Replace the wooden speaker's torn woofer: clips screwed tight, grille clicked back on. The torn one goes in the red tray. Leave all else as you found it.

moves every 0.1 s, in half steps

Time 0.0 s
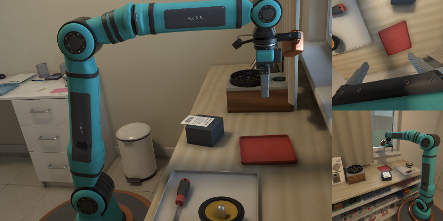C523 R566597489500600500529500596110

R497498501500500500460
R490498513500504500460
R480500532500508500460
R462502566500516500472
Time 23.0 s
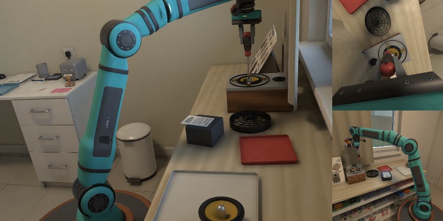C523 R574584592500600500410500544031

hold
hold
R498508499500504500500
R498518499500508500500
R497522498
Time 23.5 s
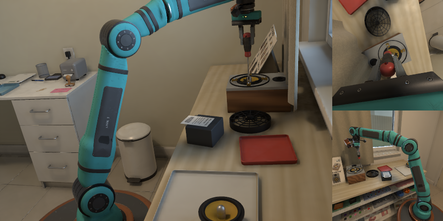C523 R574585592500600500411500546031

R497518498
R497512498
R498508499
R498508499
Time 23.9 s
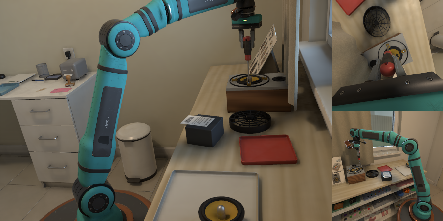C523 R574589592500600500412500547031

R497506498500494500500
R497506498500460500500
R498506499500420500500
R498506499499388502500
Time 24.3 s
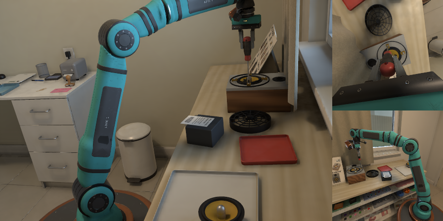C523 R574589592500600500408500538031

R498506499499374502500
R498504499500372500500
R498504499500370500500
R498504499500370500500
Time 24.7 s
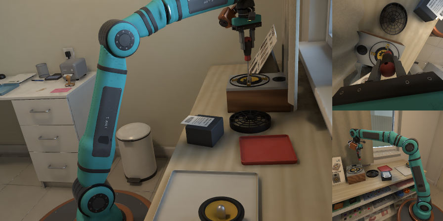C523 R574589592500600500404500472031

R498504499500368500500
R498504499500368500500
R497504498500368500500
R497504498500370500500
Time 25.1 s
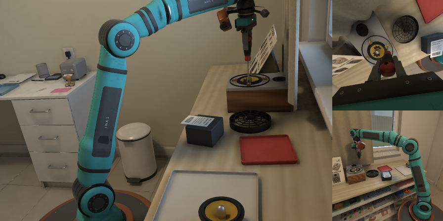C523 R574589592500600500455500411031

R497504498498376499500
R497504501498410499500
hold
hold
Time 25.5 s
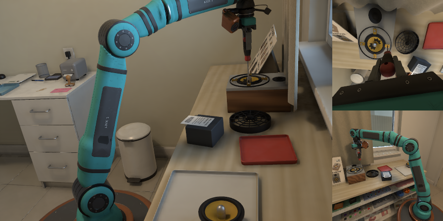C523 R574589592500600500509500400031

R498506499500494500500
hold
hold
hold
R498494499
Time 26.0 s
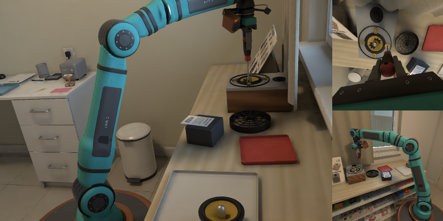C523 R574589592500600500512500401031

R500484500
R512482503
R524486508
R525504509
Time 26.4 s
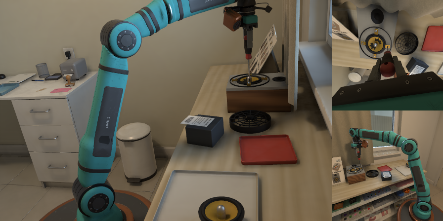C523 R575587592500600500512500401031

R518518509
R502516504
R492508502
R482500503
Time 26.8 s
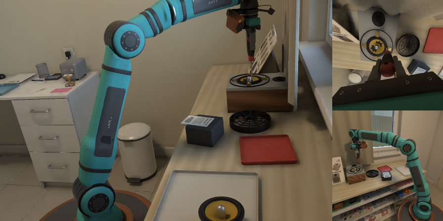C523 R578590594500600500512500401031

R476498504
R472496504
R472496504
R476496501
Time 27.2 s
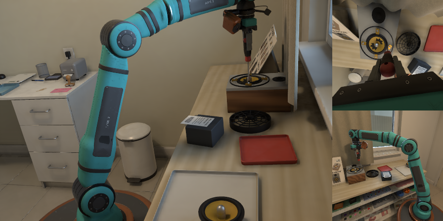C523 R574590595500600500512500401031

R478498501
R478500501
R477496502499506502500
R478478510500540500500
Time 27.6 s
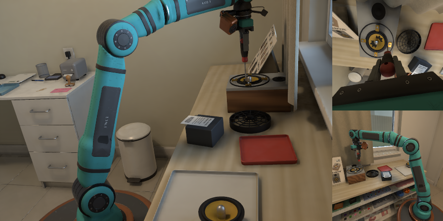C523 R571591595500600500511500401031

R481460516500580500500
R480460528500612500500
R480474537500624500500
R477490545500628500500
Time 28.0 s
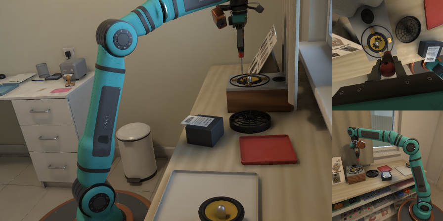C523 R568586599500600499461499408031

R475496548500630500500
R473496547503630499500
R473496547503630499500
R476496542501630498500
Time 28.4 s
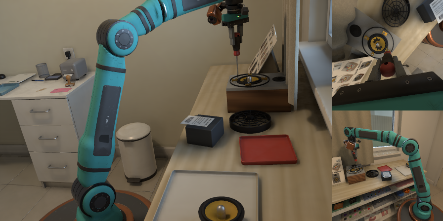C523 R565586607500600499410500457031

R480496537500630500500
R483502527500630500500
R488506519501622498500
R493510507501590498500
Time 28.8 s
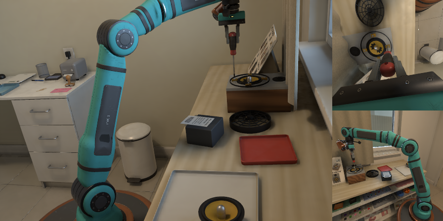C523 R563586612499600499402499519031

R495508504
R496508500
R496508500
R497508498
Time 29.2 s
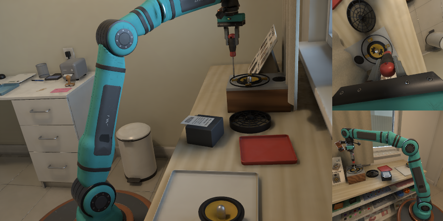C523 R562588613500600500412500547031

R498508499500494500500
R498506499500460500500
R498506499500420500500
R498506499500388500500
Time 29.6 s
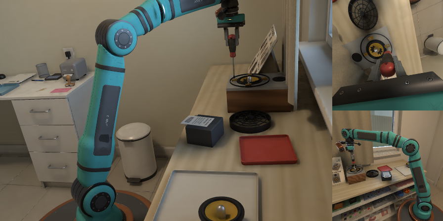C523 R562589613500600500408500539031

R498504499500374500500
R498504499500370500500
R498504499500370500500
R498504499500370500500
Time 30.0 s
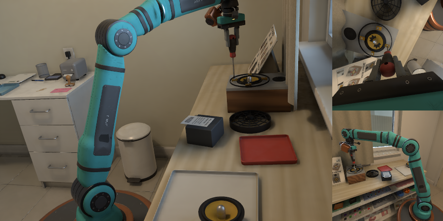C523 R562589613500600500407500463031

R498504499500370500500
R498504499500368500500
R498504499498368499500
R497504501498368499500
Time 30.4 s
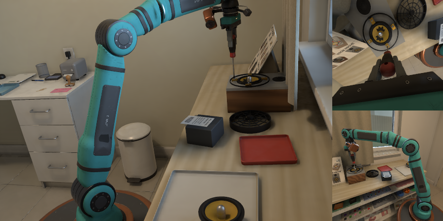C523 R562589612500600500455500411031

R497504501498376499500
R498504499500410500500
R498504499500448500500
hold
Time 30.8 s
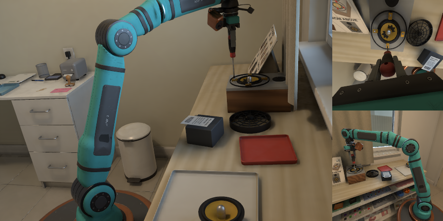C523 R562589613500600500509500400031

hold
hold
hold
R498492499
R498484496
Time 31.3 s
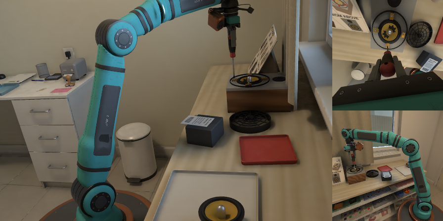C523 R562589613500600500512500401031

R502482485
R506488471
R507502469
R507516478
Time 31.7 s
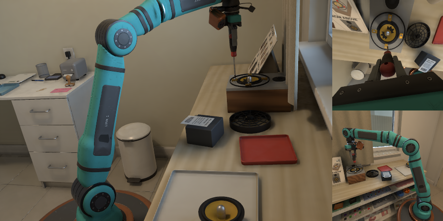C523 R563588610500600500512500401031

R503516492
R501510503
R502502513
R504498519
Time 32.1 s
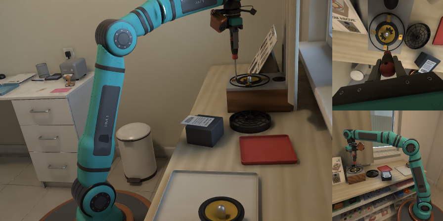C523 R564590609500600500512500401031

R504496524
R501496524
R501498522
R499498521
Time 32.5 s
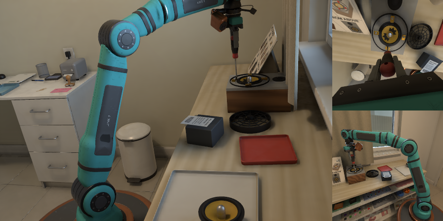C523 R565590613500600500512500401031

R500498519
R500494519500508500500
R507478516500542500500
R515462514500580500500
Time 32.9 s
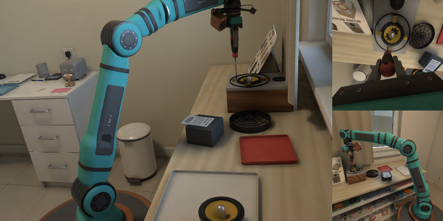C523 R565590616500600500507500400031

R527462514500610500500
R536476518500624500500
R544488520500628500500
R547496522501630498500
